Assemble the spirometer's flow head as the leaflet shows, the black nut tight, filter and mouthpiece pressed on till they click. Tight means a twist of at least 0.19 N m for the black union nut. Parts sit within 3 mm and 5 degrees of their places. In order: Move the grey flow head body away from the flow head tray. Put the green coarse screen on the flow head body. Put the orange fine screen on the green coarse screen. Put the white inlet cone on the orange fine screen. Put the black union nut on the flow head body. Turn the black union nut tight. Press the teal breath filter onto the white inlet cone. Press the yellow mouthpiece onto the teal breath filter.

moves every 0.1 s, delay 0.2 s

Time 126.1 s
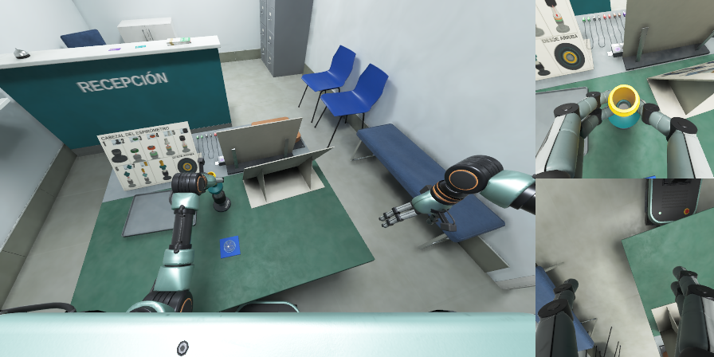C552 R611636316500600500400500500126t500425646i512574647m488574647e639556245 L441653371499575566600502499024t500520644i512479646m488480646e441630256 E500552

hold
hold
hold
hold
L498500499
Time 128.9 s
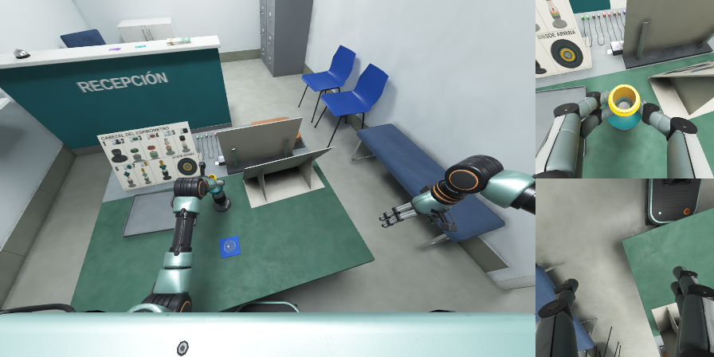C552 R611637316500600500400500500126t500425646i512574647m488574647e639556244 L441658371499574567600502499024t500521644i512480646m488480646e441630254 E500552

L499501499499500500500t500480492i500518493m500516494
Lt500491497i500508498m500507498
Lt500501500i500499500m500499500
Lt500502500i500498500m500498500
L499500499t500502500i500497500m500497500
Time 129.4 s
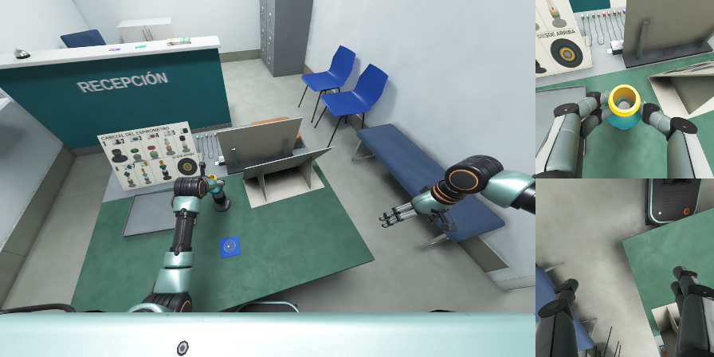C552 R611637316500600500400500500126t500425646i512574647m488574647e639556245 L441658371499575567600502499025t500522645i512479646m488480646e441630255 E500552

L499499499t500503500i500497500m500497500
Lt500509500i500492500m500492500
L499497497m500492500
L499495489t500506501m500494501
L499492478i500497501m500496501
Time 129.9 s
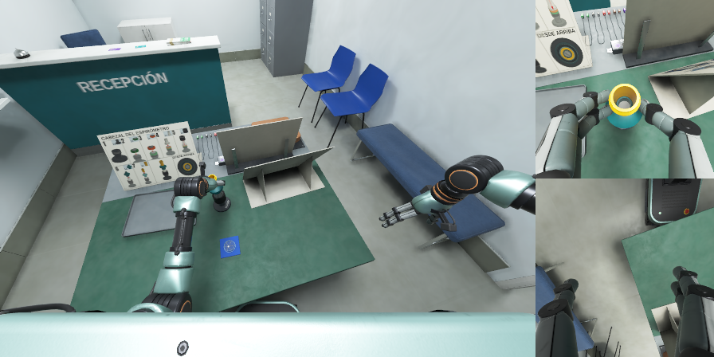C552 R611637316500600500400500500126t500425646i512574647m488574647e639556244 L441658371499575566600502499035t500527645i512474646m488475646e441630254 E500552

L496488466503500500500
L490486458506500499500i500499500m500499500
L476489457506501499500
L465492461505501499500
L470497470505500499500
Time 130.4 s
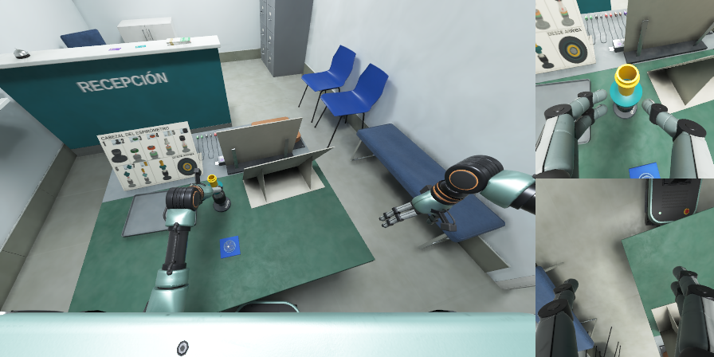C552 R611637316500600500400500500126t500425646i512574647m488574647e638556244 L439653359499572569600502499048t500533646i512468647m488468647e439632241 E500552

L481500478506499499500
L492501488505499499500
hold
hold
hold
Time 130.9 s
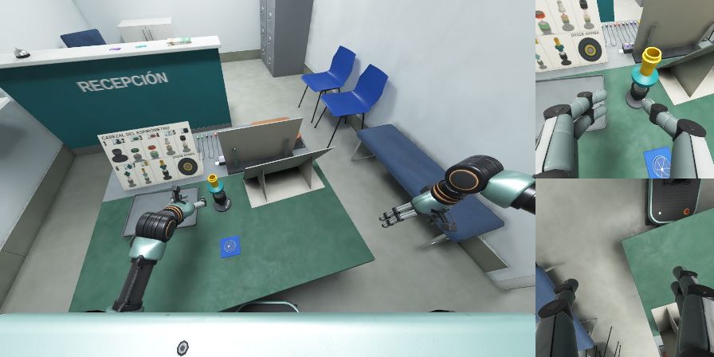C552 R612636316500600500400500500126t500425646i512574647m488574647e639556245 L428652345500565576600500499048t500533646i512468646m488468647e417627224 E500552

hold
hold
hold
hold
L500499499
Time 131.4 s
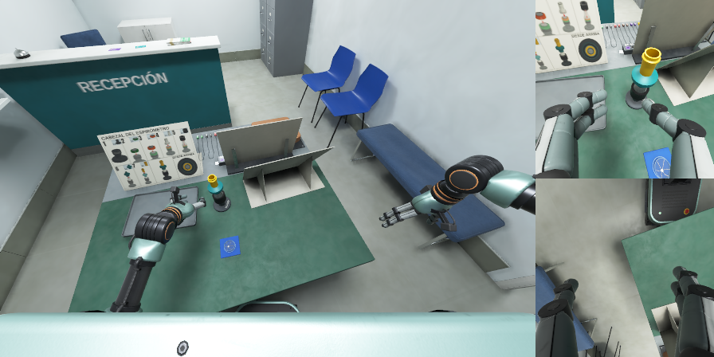C552 R612636316500600500400500500126t500425646i512574647m488574647e639556245 L428652345500565576600500499048t500533646i512468646m488468647e417627223 E500552

hold
hold
hold
hold
hold
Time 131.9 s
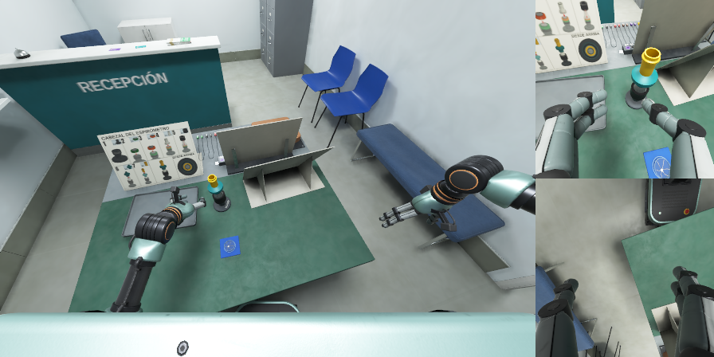C552 R612637316500600500400500500126t500425646i512574647m488574647e639556245 L428652345500565576600500499048t500533646i512468646m488468647e417627223 E500552

hold
hold
hold
hold
hold
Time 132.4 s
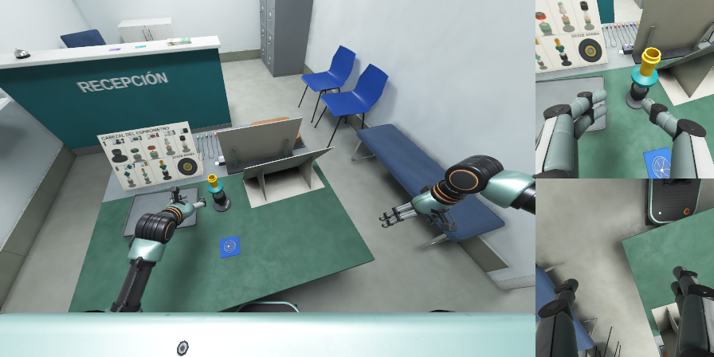C552 R612636316500600500400500500126t500425646i512574647m488574647e639556245 L428652345500565576600500499048t500533646i512468646m488468647e417627223 E500552

done
